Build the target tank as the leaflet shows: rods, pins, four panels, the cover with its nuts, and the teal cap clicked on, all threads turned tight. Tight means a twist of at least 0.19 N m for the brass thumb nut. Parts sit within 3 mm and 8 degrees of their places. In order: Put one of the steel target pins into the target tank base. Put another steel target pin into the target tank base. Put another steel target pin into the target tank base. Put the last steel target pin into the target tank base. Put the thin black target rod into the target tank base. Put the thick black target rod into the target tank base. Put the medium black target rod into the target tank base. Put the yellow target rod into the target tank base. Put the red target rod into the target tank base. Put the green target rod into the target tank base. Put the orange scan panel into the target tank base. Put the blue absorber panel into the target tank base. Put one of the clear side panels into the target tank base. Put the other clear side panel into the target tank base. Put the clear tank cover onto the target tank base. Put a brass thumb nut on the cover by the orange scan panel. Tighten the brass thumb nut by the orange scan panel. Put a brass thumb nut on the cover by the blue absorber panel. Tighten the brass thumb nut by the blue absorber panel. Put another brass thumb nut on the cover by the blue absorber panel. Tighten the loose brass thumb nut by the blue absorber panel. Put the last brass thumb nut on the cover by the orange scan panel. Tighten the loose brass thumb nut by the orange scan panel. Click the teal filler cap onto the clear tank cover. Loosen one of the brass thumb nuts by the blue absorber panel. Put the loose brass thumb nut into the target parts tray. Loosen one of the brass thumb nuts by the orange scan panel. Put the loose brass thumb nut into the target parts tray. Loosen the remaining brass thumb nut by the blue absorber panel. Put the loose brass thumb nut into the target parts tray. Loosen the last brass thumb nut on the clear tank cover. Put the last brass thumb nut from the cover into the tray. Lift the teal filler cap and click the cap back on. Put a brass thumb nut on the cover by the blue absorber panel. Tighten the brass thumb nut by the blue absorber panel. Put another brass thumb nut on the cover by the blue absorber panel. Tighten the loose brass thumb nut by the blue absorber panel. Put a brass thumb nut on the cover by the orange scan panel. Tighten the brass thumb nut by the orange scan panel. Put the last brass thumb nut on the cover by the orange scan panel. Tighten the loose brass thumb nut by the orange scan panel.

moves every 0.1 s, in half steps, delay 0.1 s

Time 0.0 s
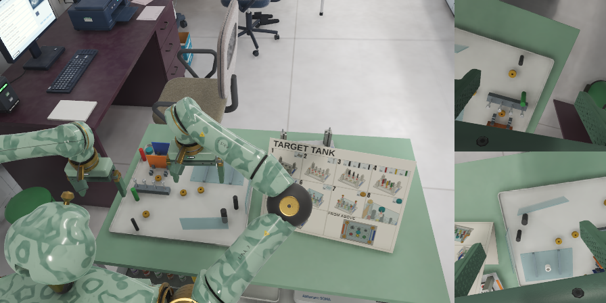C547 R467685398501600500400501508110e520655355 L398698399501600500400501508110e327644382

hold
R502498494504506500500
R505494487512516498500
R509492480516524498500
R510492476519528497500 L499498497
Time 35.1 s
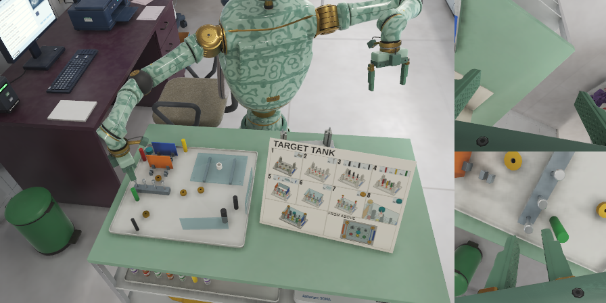C547 R394744453500600500553500415027e403694525 L629707510506594466598501520110e663668589

L543512505494500498500
L521504502
L506500501498498499500
hold
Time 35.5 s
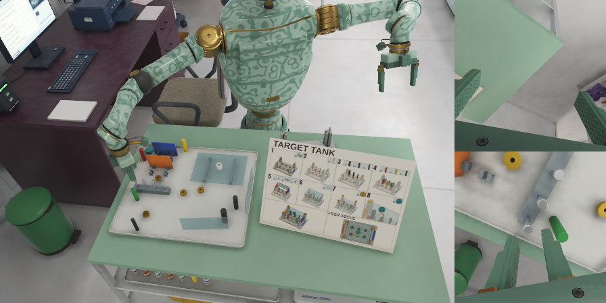C547 R394744453500600500553500415027e403694525 L637710511508592462598500520110e663675597

hold
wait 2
R503510503501500498500
R506524507
R504530506
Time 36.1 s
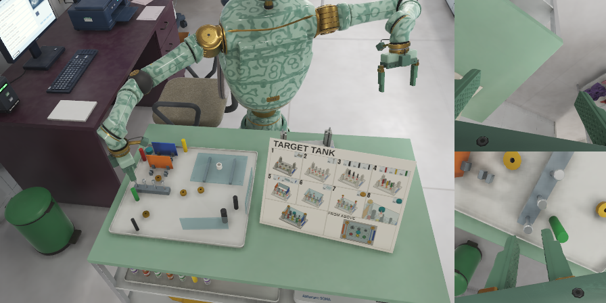C547 R394745453500600500553500415027e403694525 L637710511508592462598500521110e663675597

R501526503
R502520501
R500514500
R499508502
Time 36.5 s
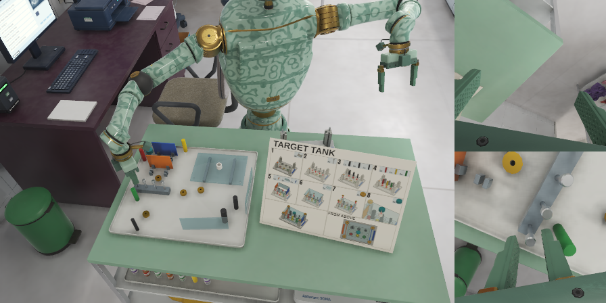C547 R395751454500600500553500415027e403696526 L637710511508592462598500521110e663675597

hold
hold
R500498500500500500473
hold
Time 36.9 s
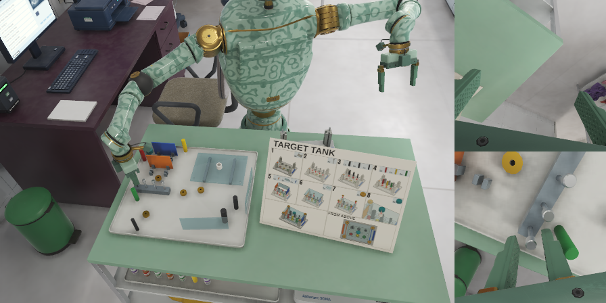C547 R395752454500600500553500415027e403696526 L637710511508592462598500521110e663675597

hold
hold
R500496500
R500484500
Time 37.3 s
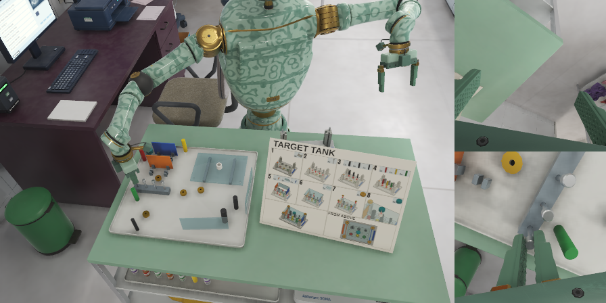C547 R395752454500600500553500415010e403696526 L637710511508592462598500521110e663675597

R501466503
R501444503
R499426502
R501412503500496500500
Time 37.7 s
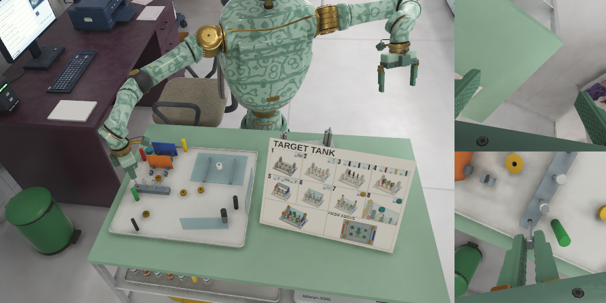C547 R395743454500600500553500415010e402694526 L637710511508592462598500521110e663675597

R507406503500490500500
R527416507500484500500
R552434511502478501500
R575462517502474501500
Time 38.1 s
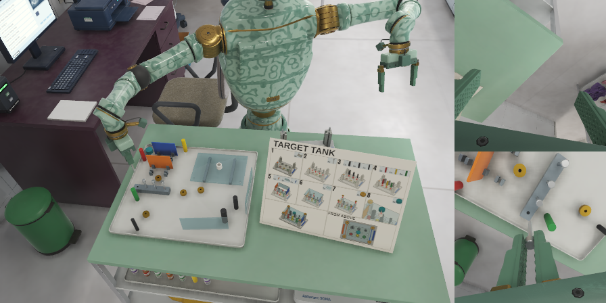C547 R399725455500600499560499420010e402688525 L637710511508592462598500521110e663675597

R594484520501472498500
R604496522501470498500
R610500523503468499500
R612500524503468499500
